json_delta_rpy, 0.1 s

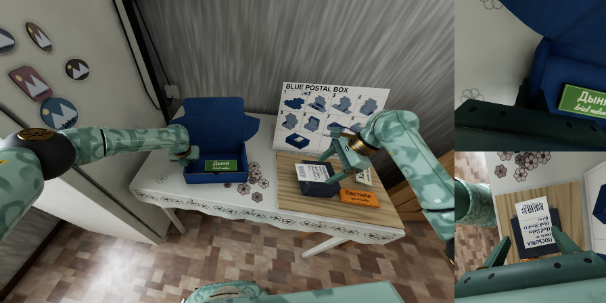R 440 -377 880, 7 30 -95, 98 -20 1, 83. L 594 115 773, 24 -1 -97, -6 -100 0, 9. Base. Head -6 49. Camera 158 -8 1335, 66 -6 -75, -10 -100 0

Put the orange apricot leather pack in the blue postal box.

{"right": {"position": {"x": -14.6, "y": -24.0, "z": 0.5}, "rotation": {"roll": 0.3, "pitch": -0.2, "yaw": -0.7}}, "left": {"grip": 0.00}}
